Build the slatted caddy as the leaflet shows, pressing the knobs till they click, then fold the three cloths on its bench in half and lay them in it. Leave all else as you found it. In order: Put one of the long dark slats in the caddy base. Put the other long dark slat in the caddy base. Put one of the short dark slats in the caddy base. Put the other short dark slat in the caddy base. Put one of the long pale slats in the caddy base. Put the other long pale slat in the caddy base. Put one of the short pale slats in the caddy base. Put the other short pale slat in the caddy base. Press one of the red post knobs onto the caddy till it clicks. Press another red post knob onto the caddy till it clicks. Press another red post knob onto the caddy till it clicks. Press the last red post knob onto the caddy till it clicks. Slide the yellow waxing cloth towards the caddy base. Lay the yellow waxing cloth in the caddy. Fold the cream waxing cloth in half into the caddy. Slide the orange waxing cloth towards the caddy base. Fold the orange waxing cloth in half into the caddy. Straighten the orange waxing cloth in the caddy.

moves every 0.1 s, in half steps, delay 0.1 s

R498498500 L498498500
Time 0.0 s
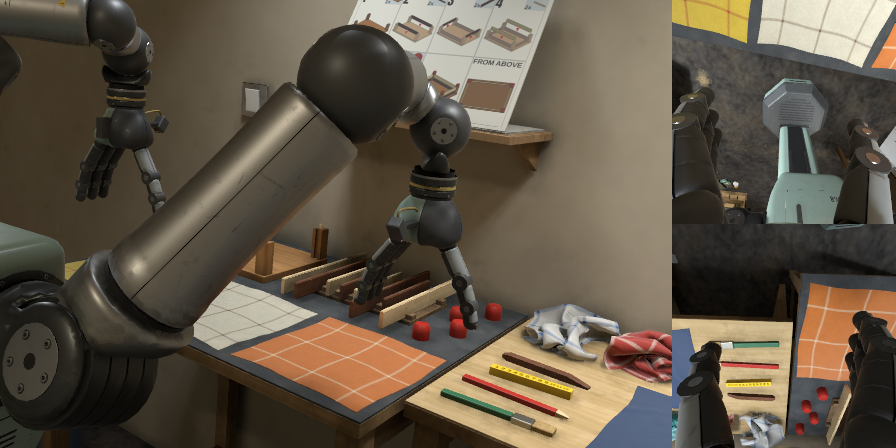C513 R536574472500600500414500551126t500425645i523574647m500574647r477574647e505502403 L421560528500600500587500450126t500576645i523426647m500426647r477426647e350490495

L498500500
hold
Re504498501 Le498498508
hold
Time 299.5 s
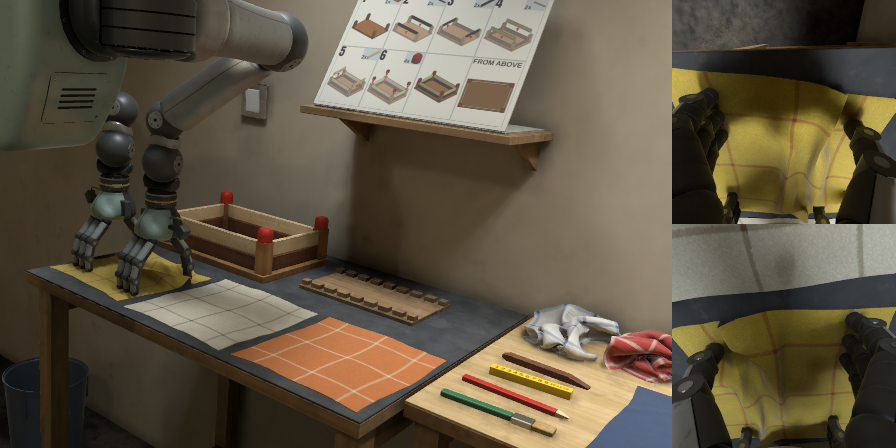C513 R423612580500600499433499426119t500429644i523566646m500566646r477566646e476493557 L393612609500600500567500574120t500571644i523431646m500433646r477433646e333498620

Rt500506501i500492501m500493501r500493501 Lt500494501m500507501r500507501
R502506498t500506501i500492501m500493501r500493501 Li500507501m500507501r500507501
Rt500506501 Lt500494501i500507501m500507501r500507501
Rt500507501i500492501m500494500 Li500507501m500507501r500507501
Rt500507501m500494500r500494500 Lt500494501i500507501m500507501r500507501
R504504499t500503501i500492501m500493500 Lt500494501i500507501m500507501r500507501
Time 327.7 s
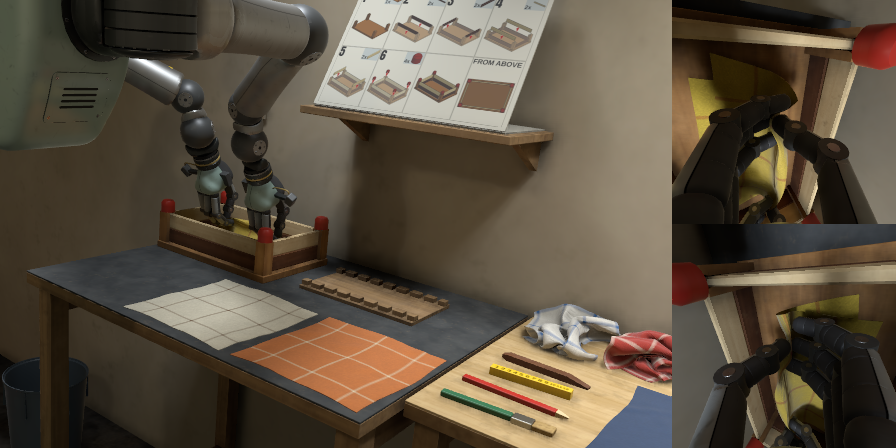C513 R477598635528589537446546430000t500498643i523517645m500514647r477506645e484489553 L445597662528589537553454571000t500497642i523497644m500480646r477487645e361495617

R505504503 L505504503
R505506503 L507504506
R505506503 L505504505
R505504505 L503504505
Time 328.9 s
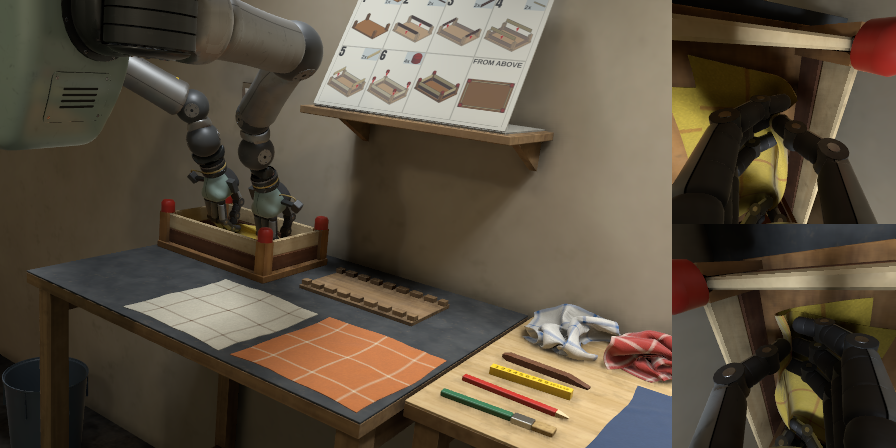C513 R481603639529588537446547430000t500498643i523517645m500514647r477506645e482497554 L448601667529588538553452570000t500497642i523497644m500480646r477487645e366499615

R505504503 L503504503
hold
hold
hold
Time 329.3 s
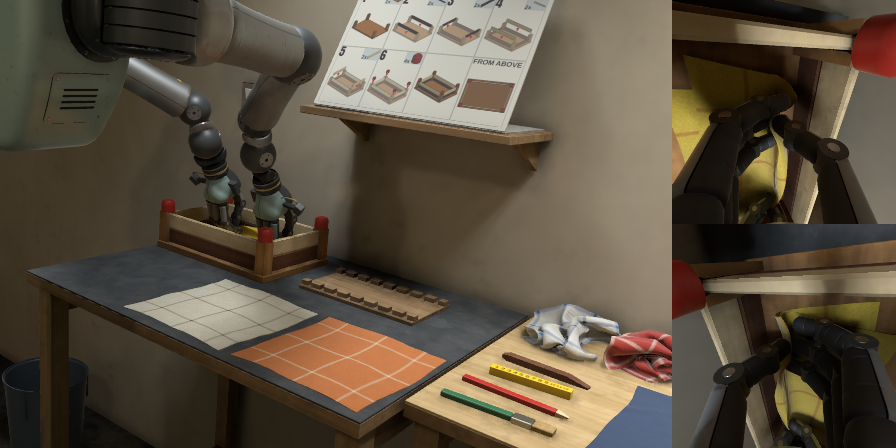C513 R482604640529588537446547430000t500498643i523517645m500515647r477506645e482498554 L449602667529588538553452570000t500497642i523497644m500480646r477487645e367500615

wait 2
R500498500502500498500t500504498i500500501m500493498r500501500 L498500498502500498500t500499498i500497500m500507498r500501500
R502498500505500497500t500493500i500499501m500498499r500506501 L497502495505500497500t500511502i500492502m500505500r500498501
R500498500505500495500t500486502i500499502m500501500r500510502 L497502495505500495500t500519502i500488502m500503500r500496501
R500498500505500495500t500484502m500502500r500510501 L497500495506500493500t500520502i500489502r500496501
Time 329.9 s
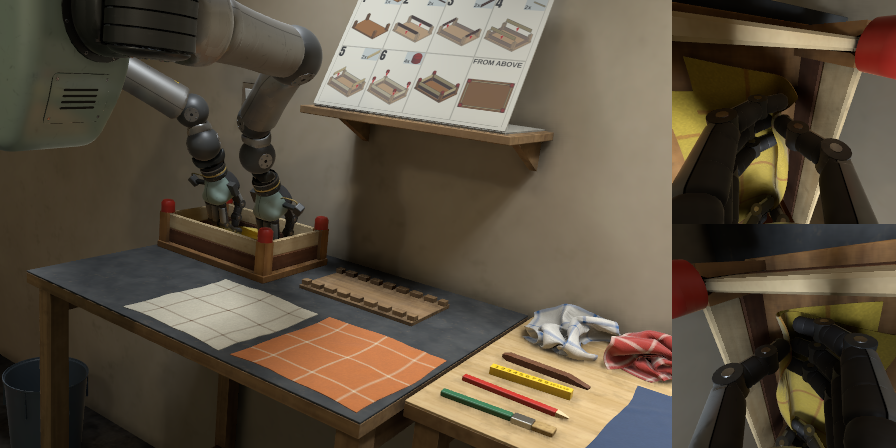C513 R482604641530587539447549431001t500495643i523517645m500514646r477508645e482498554 L449603667530586540552450569001t500501643i523493645m500483646r477487645e366501615

R500498500507500495500 L497500495508500494500t500515502r500497501
R501498496508500494500t500493501r500503500 L499498496508500494500t500508501
R501498496508500494500t500498500 L499498496508500494500
R498498498508500494500 L499498496507500495500t500501500
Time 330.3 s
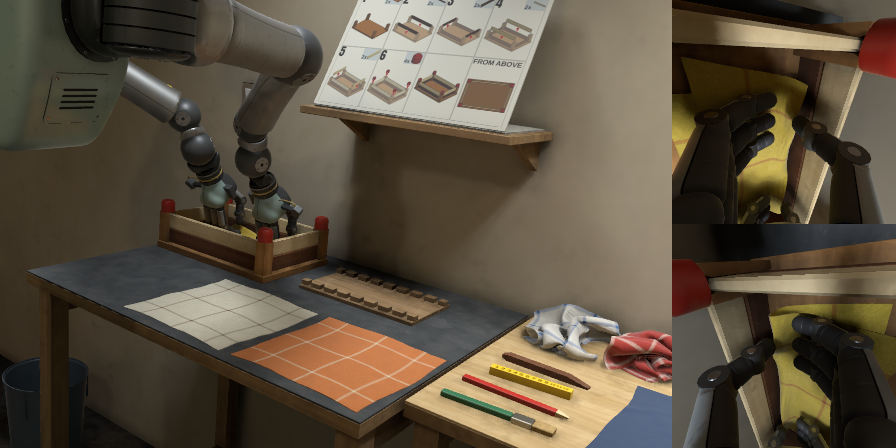C513 R482603641534583544450556434016t500482645i523517647m500516647r477516646e483498554 L449603667535582545549443566017t500518645i523484646m500484646r477483646e362501616

R499498496507500495500 L499498496507502495500
R497498495507500495500 L498496498507500495500
L498496498505500495500
R498498498503500497500
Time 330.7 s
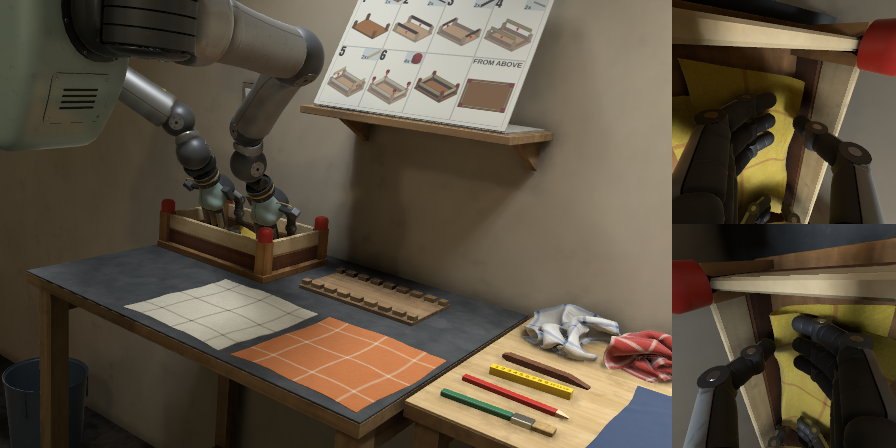C513 R482603641537580548451560437016t500482645i523517647m500516647r477516646e483498553 L448603667537579549547438563017t500518645i523483646m500484646r477483646e360502617

L500498498502500498500
hold
hold
hold
R499488494t500497500i500503500m500504500r500503500 L497488495t500504500i500496500m500496500r500496500
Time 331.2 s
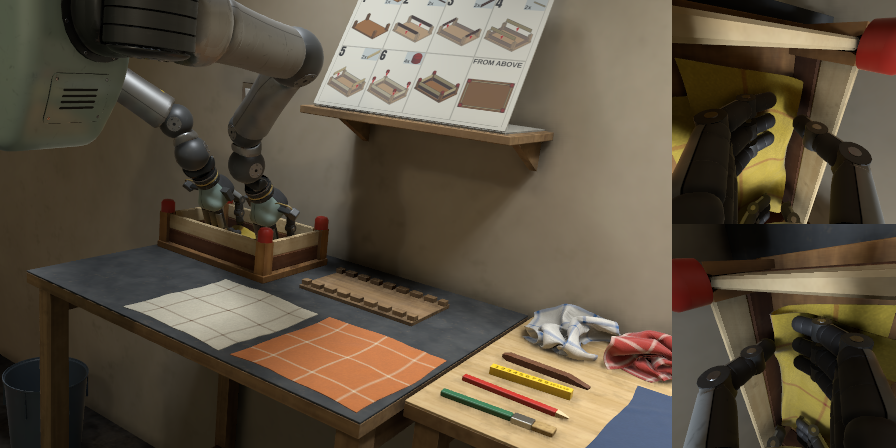C513 R482603641538579548452561437016t500482645i523517647m500516647r477516646e483498553 L449603667538578550547437562017t500518645i523483646m500484646r477483646e359502617

R497478493t500493500i500506500m500507500r500507500 L495478493t500507500i500493500m500493500r500493500
R496466491t500490500i500510500m500510500r500510500 L494468490500500502500t500510500i500490500m500490500r500490500
R492460490498500502500t500488500i500511500m500511500r500511500 L494462488498500502500t500512500i500489500m500488500r500489500
R494456488495500503500t500487500i500512500m500512500r500512500 L494456490495500503500t500513500i500488500m500488500r500488500e497470503
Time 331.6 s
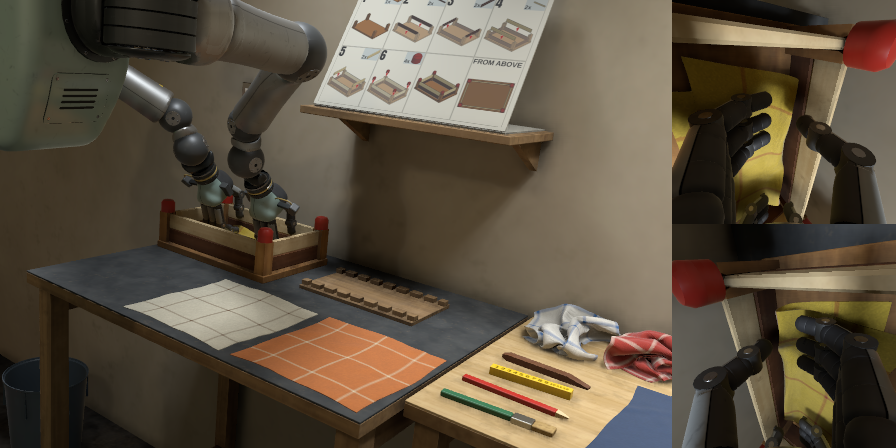C513 R481598640538579548452561437030t500476645i523523647m500523647r477523646e485494553 L448598666537578549547438563031t500525645i523476646m500476646r477476646e357498618

R494456490495500505500t500487500i500512500m500512500r500512500 L494454490495500505500t500513500i500488500m500488500r500488500e502466502
R494456490495500505500t500487500i500512500m500512500r500512500 L494458490495500505500t500513500i500488500m500488500r500488500
R494460488493500505500t500487500i500512500m500512500r500512500 L492462490493500505500t500513500i500487500m500488500r500488500
R491464486492500506500t500489500i500510500m500510500r500510500 L491462486490500506500t500510500m500490500r500490500
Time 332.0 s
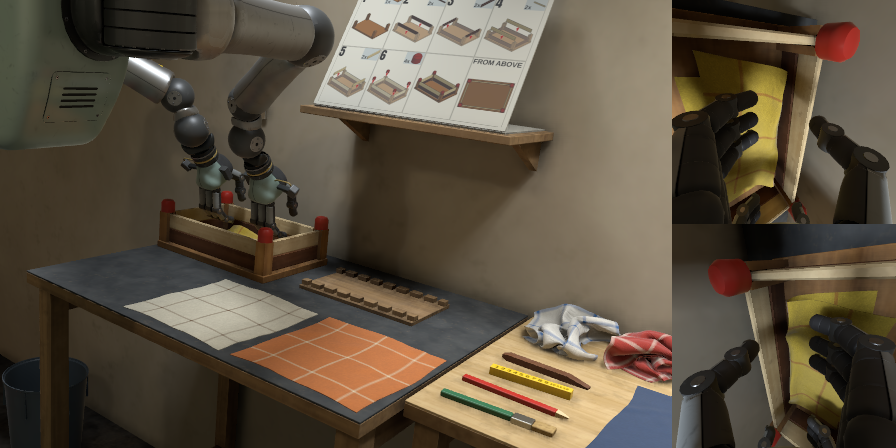C513 R480589638535582545450557435057t500462645i523537647m500537647r477537646e487487551 L446589664535581546549442565058t500539645i523463647m500462646r477463647e355491619

R489466483490502508500 L489466483490500508500m500494500
R486470478488500509500 L486468480488500509500
R485470476488500509500 L483472476488500509500
R484472472488500509500m500501500 L480472473488500509500
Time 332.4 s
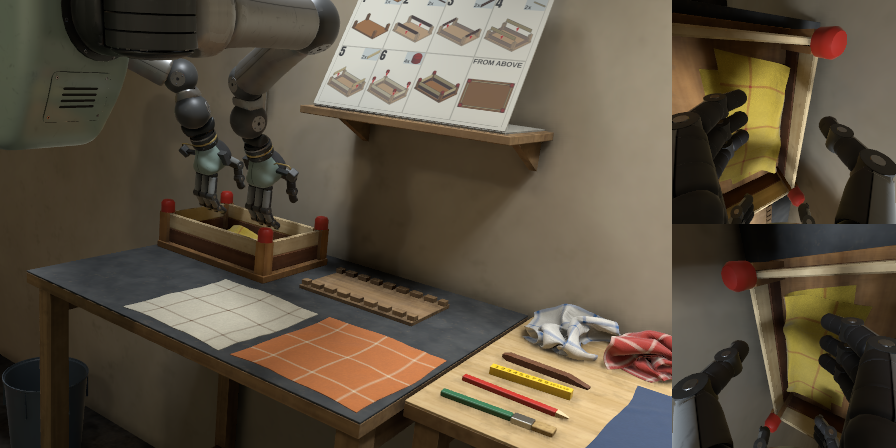C513 R478583635531587539447550431073t500454645i523544647m500544647r477544646e489484550 L444583661531586540552449569073t500546645i523455647m500455647r477455647e355487619

R480476469488500509500 L478476472488500509500
R480478469488500508500 L478476472490500510500
R482482469490500508500 L480482473490500508500
R485486474492500506500 L483488478492500506500
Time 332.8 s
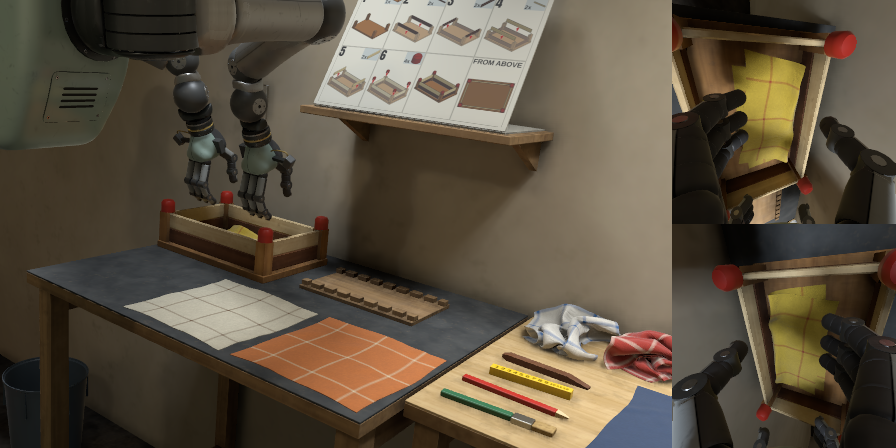C513 R473578628524592530444538427074t500453645i523545647m500545647r477545646e491479548 L439577654524592531556461573074t500546645i523455647m500455647r477455647e353481619

R490492481495500505500e498494502 L488492483495500505500
R494496488e493492505 L492494490
Re495500505
hold
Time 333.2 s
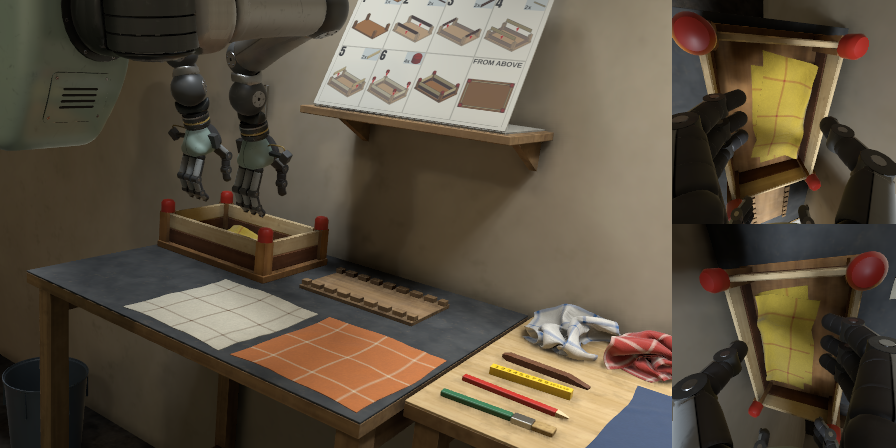C513 R471577625521594527443534426074t500453645i523545647m500545647r477545646e491477548 L436576652522593528557464574074t500546645i523455647m500455647r477455647e352480619

R498498498500500500500
R499498496 L499498494
R494498482498500502500 L494500480498500502500
R488498464495500503500 L487498466495500503500
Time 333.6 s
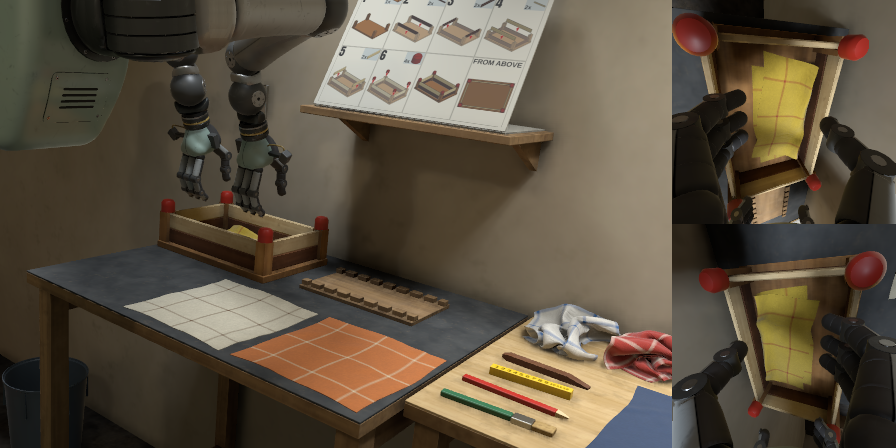C513 R471577624521594527442534425074t500453645i523545647m500545647r477545646e492477548 L436576651521594528557465574074t500546645i523455647m500455647r477455647e352480619

R483498447495502505500 L480498450493500505500e498492500
R482498434492502506500 L477500437492500506500
R481500428490500508500 L479500432492502508500
R485500429490500508500 L483502432490502508500
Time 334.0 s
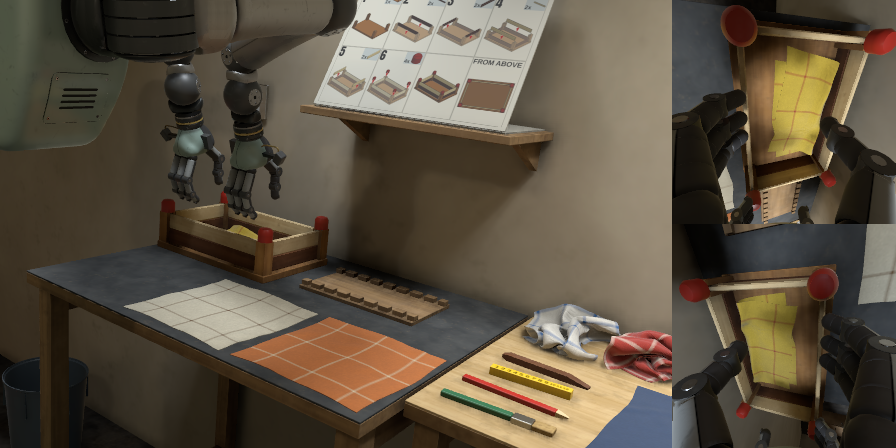C513 R467577612517596521441528424074t500453645i523545647m500545647r477545646e497476544 L432576640518596523558471576074t500546645i523455647m500455647r477455647e350478619

R489502432490502506500 L484504433490500508500
R492502435490502506500 L488504436490500508500
R493504433492500508500 L492504437490502508500
R499504434492500506500 L496506438492502506500
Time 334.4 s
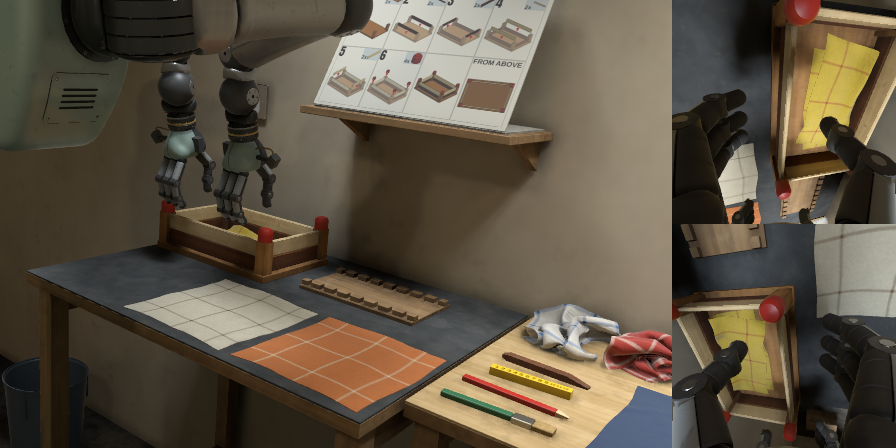C513 R465577599513598515439520423074t500453645i523545647m500545647r477545646e502477540 L429577627513598517560479577074t500546645i523455647m500455647r477455647e351479619

R503506433493500505500 L500508436493500505500
R505508431493500505500 L504508435493500505500
R510512430493502505500e530504466 L507512434495500505500e534504493
R514516429495502505500e532504460 L509516432495500505500
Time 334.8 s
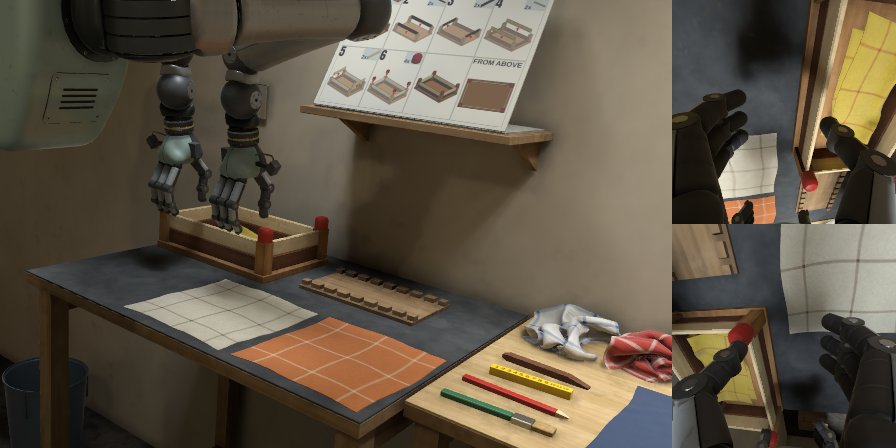C513 R465579582508599510438513423074t500453645i523545647m500545647r477545646e510478530 L429579611509599510561487578074t500547645i523455647m500455647r477455647e357480618

R516518430495500505500 L514518431495500505500
R518520430493500505500 L516520432495502505500
R520524431493500505500 L519522433493502505500
R521526435495500505500 L520524437493500505500
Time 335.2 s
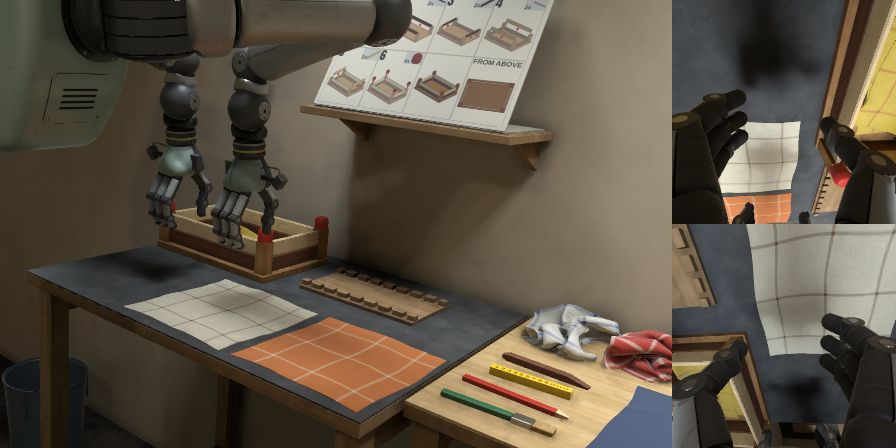C513 R468583569505600506437508422074t500453645i523545647m500545647r477545646e516480523 L432583598505600507562491578074t500546645i523455647m500455647r477455647e365483616

R520528439495500505500 L520526441495500505500
R522528439493502505500 L519528443495500505500
R521530443 L520530447495500503500
R519532451495500503500 L519532451495500503500
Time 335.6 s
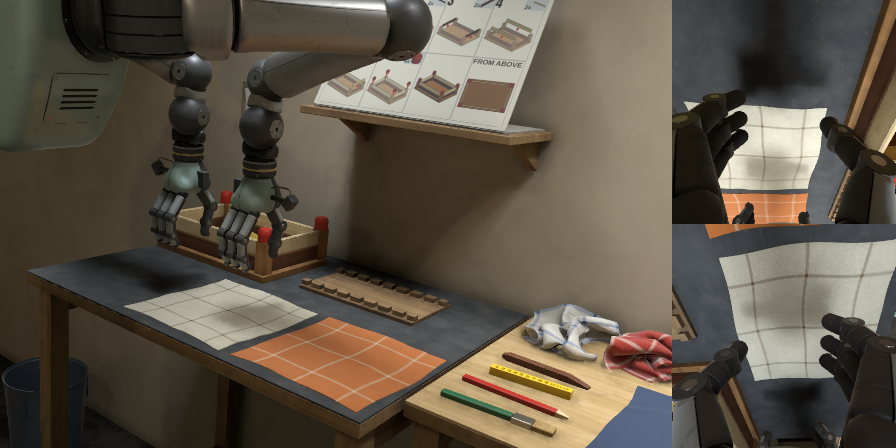C513 R473589555501600501437502423074t500453645i523545647m500545647r477545646e522484512 L436589585501600502562497578074t500547645i523455647m500455647r477455647e375488613

R518538457 L518538457
R517546461e511524470 L517544461
R516548465e508522473 L516546467e515520487
R515546471 L513544472e527526480
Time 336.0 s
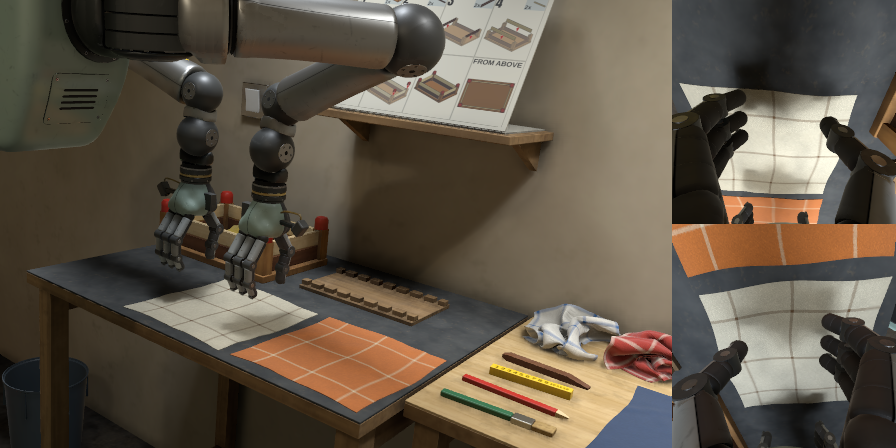C513 R478600544499600499437499423074t500453645i523545647m500545647r477545646e526491501 L441600574500600500562500578074t500546645i523455647m500455647r477455647e385496607

R511538480 L511536478500502500500
R507526485 L508526483
R504512493 L504512493
hold
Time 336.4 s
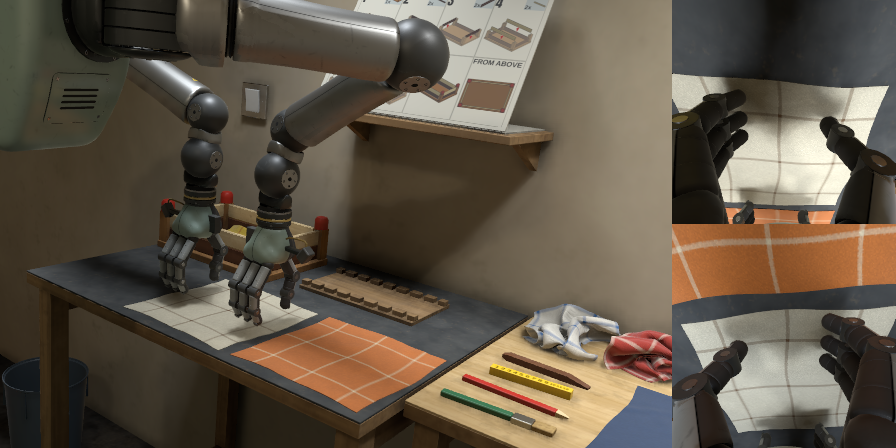C513 R481607540500600499437499423074t500453645i523545647m500545647r477545646e526494498 L444607569500600500563500578074t500547645i523455647m500455647r477455647e389501604

hold
hold
hold
hold
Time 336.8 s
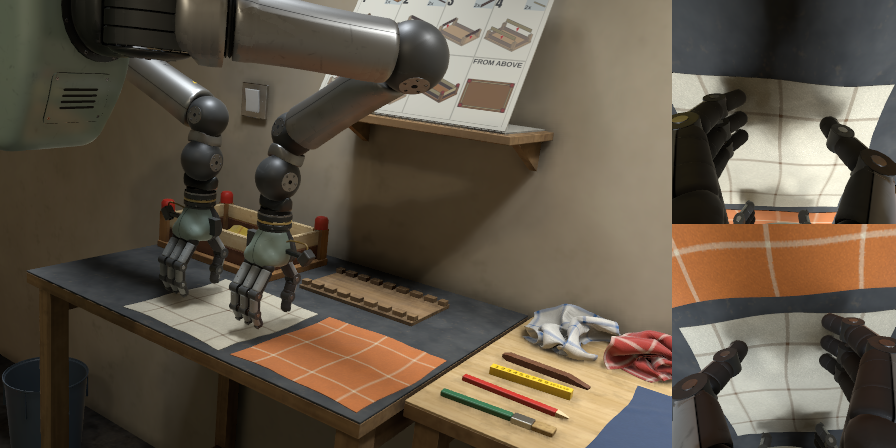C513 R481608540500600499437499423074t500453645i523545647m500545647r477545646e526494498 L444607570500600500563500578074t500547645i523455647m500455647r477455647e389501604

R496498501 L496498501
hold
R496498501 L496498501
hold
hold
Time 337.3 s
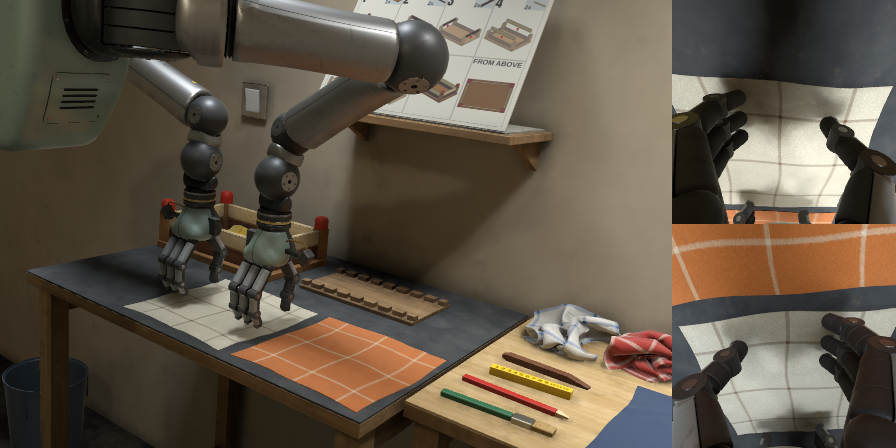C513 R481608540500600499437499423074t500453645i523545647m500545647r477545646e526494499 L444607570500600500563500578074t500547645i523455647m500455647r477455647e388501604

hold
R497500495 L497500495
R495502493 L495504493
R494506492 L495508493498498500500
R493510494 L495510495
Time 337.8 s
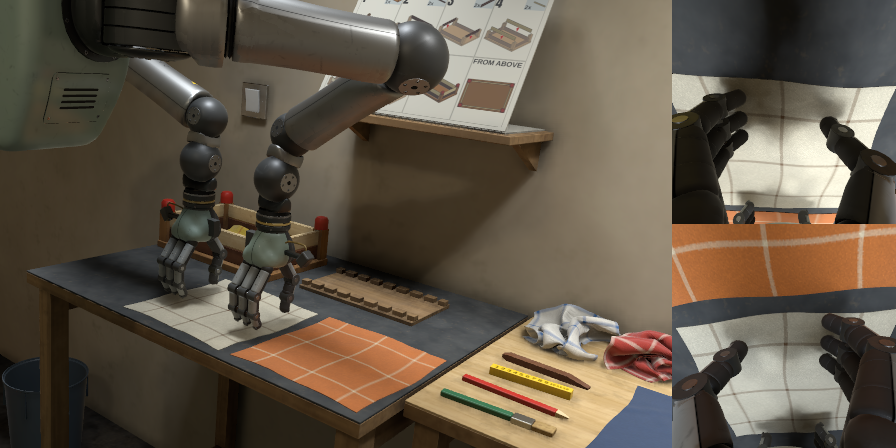C513 R480608539500600499437499423074t500453645i523545647m500545647r477545646e526495499 L444608569500600499562501578074t500547645i523455647m500455647r477455647e388501604

R495510497 L497510497
R498508500 L496510499
R498506500 L498508500500500500500
R496504499 L498504500
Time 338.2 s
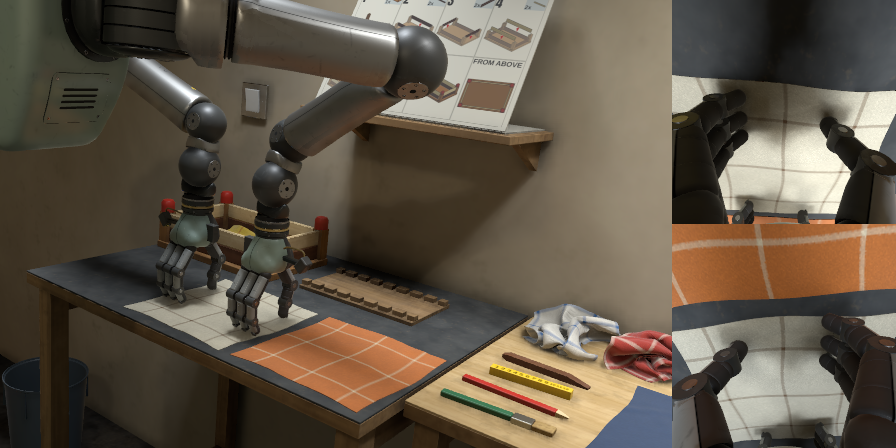C513 R480611539500600499437499423074t500453645i523545647m500545647r477545646e526496499 L443610569500600499562501578074t500546645i523455647m500455647r477455647e388503603

R496502499
hold
hold
L498500500
R498500500
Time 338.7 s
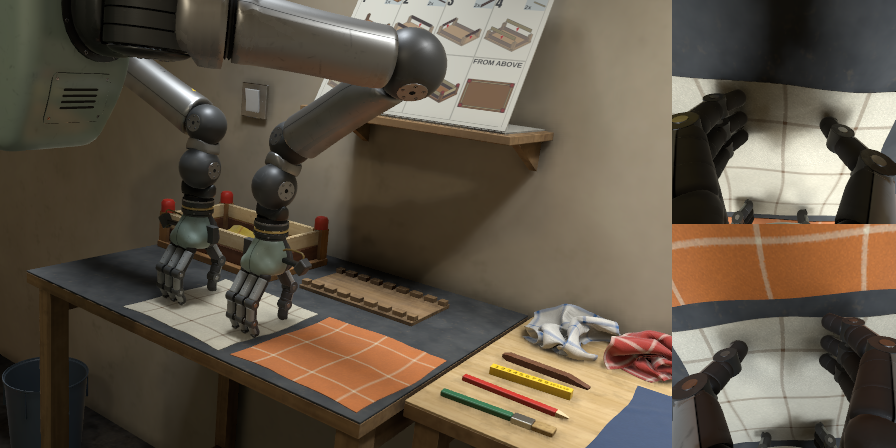C513 R480611539500600499437499423074t500453645i523545647m500545647r477545646e526497499 L443611569500600499562501578074t500547645i523455647m500455647r477455647e388503603

R498502500 L498502498
R498504500 L498504498
L498504500
R498504498i500501500 Li500499500
